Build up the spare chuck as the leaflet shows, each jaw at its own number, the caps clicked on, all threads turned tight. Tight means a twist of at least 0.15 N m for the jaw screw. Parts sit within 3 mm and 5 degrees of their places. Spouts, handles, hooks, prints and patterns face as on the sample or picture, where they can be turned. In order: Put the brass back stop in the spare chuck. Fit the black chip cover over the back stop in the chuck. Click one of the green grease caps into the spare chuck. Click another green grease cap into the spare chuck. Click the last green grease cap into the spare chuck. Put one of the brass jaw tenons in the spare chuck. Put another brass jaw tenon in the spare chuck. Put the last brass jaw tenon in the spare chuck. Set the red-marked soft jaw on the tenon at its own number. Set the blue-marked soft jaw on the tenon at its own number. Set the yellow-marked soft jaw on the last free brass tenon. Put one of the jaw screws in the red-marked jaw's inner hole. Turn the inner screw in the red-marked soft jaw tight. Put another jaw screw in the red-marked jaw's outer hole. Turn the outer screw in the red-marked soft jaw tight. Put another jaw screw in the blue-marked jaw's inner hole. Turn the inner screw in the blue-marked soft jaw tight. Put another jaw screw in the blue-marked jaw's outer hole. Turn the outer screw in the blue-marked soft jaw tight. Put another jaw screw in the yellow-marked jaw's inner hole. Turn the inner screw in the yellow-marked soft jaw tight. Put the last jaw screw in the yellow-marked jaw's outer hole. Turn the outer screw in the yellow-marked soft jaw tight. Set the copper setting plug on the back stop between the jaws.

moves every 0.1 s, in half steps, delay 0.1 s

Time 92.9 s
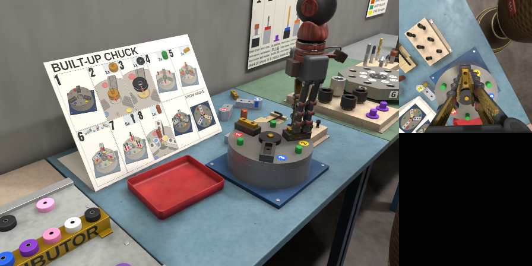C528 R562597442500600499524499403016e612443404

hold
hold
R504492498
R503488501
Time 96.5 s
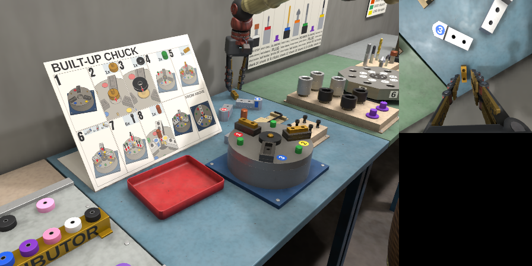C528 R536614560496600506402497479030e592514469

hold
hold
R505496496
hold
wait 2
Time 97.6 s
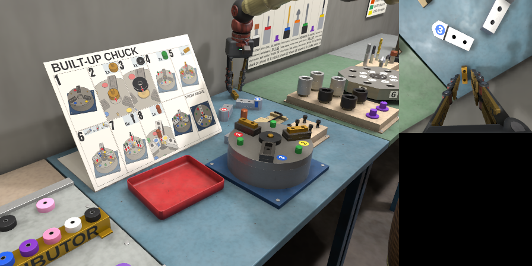C528 R537616560496600506402497479030e592514469

R504512498
hold
R503496496
hold
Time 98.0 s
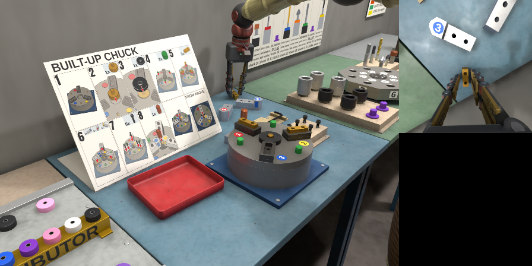C528 R537620560496600506402497479030e592517469

R504496498500500500479
hold
hold
R503496496
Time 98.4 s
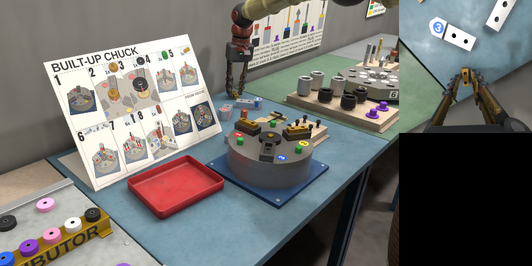C528 R537620560496600506402497479030e592517469

hold
hold
hold
hold
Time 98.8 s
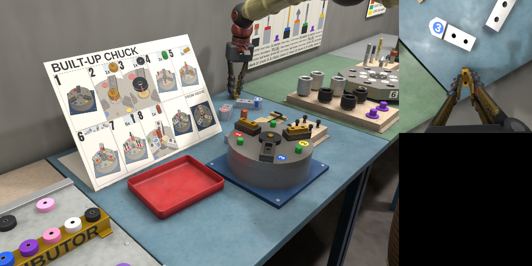C528 R537619560496600506402497479016e592517469

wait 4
R504494498
R504488498
R504476498
R505462496
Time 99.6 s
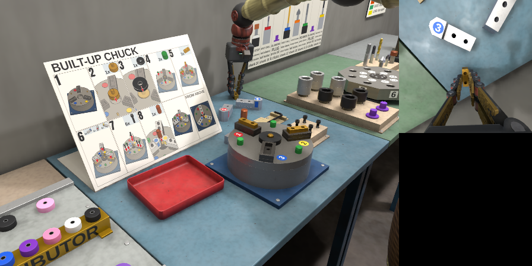C528 R537619560496600506402497479016e592517469

R505446491
R504434480500502500500
R502432454500504500500
R504438425501506502500
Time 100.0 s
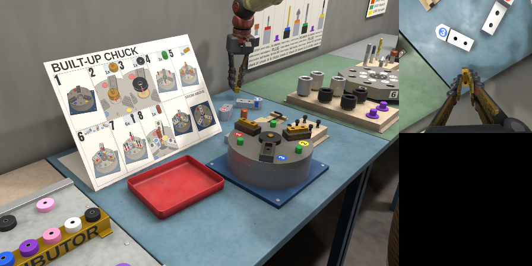C528 R537611559496600506402497480016e593509468

R506446397501508502500
R505450382499510503500
R504458374499512503500
R505464373499512503500
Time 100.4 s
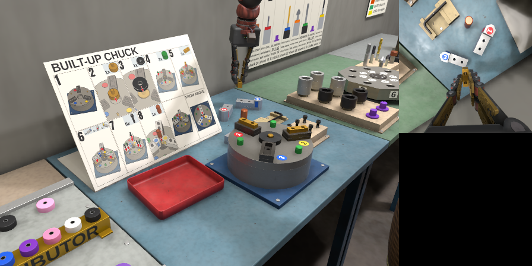C528 R538600540494600508401496485016e595484455

R506468370497514504500
R505468369497514504500
R505470369499516503500
R504474369500514504500
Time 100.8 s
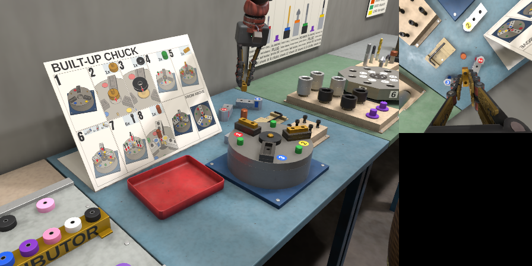C528 R538594514492599509400493494016e598466439

R504476369500516504500
R505478369500516504500
R505478367499516503500
R505482367499514503500
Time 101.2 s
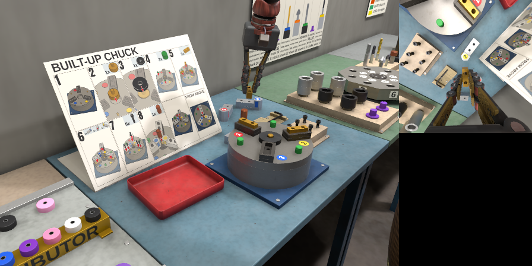C528 R539590488490599512401490505016e602453422

R504484369500514504500
R504486369500514504500
R505488367500514504500
R505490367499514503500
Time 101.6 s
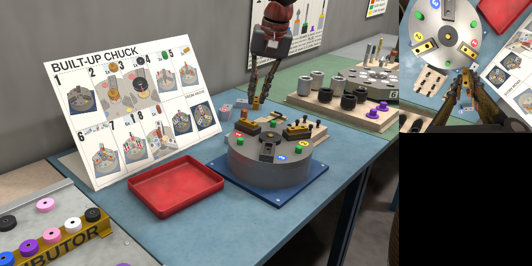C528 R540587461489598514402487515016e607445406

R505494371499512503500
R503498377499510503500
R503506387499508503500
R502510403499508503500
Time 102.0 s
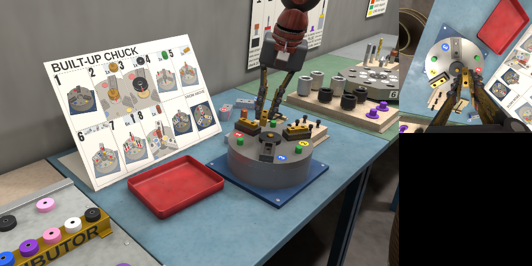C528 R540586435488598516404485523016e612441393

R503516432
R502520457
R502516481
R501508493
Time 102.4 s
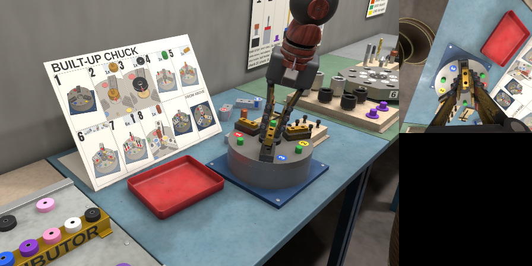C528 R541590420488598517405484527016e613441387

hold
hold
R502496499
hold
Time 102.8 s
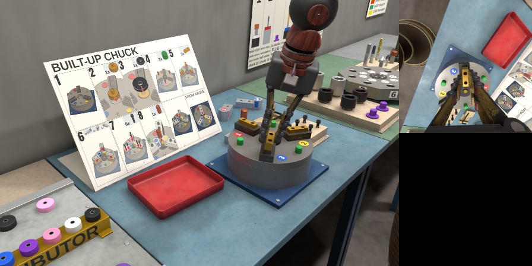C528 R541591419488598516405484527016e612442387

hold
hold
hold
R501496502
R502496504
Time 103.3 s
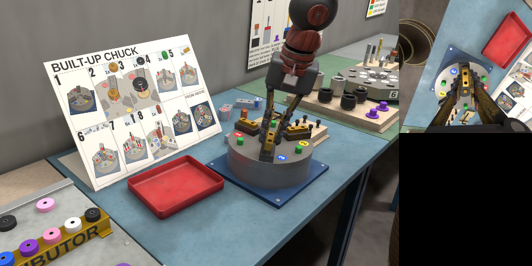C528 R540592419488598516405484527016e611442388

hold
hold
hold
R504498498
R501502497
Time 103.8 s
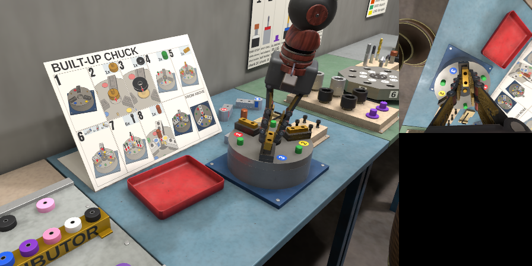C528 R540592420488598516405484527016e611442388

R501506497
R502506499
R505504497
R505500493
